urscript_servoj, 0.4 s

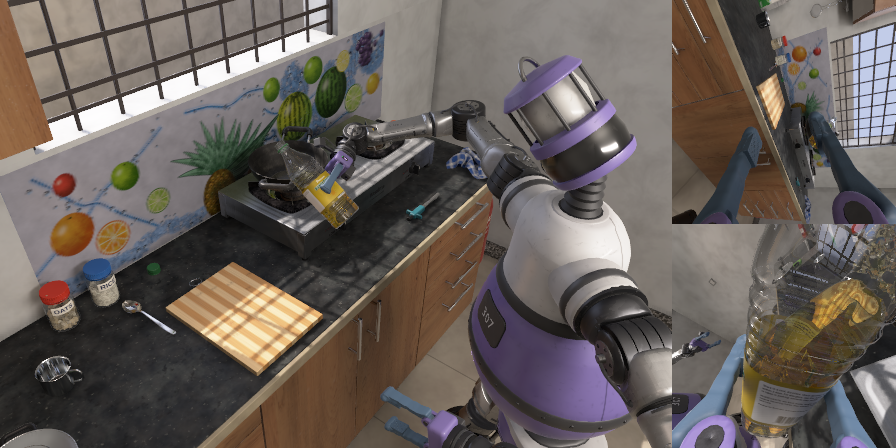R joints 112 93 -120 93 -21 53 -30, 485 -446 251, 54 77 -35, 31 -56 -77, 74. L joints -10 74 -18 136 -139 4 -72, 412 196 193, 66 -73 -18, 12 -13 98, 60. Torso joints 281. Camera 580 786 1049, -9 -80 -59, -99 11 0
servoj([1.9546, 1.6220, -2.0956, 1.6311, -0.3657, 0.9319, -0.5281]) # right
rq_move(65) # right
servoj([-0.1709, 1.2899, -0.3087, 2.3699, -2.4243, 0.0646, -1.2586]) # left
rq_move(102) # left
set_torso([0.281])

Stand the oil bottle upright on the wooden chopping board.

servoj([1.8583, 1.4266, -2.0924, 1.6934, -0.3166, 0.6235, -0.7940]) # right
rq_move(76) # right
servoj([-0.1770, 1.2912, -0.3044, 2.3702, -2.4250, 0.0613, -1.2585]) # left
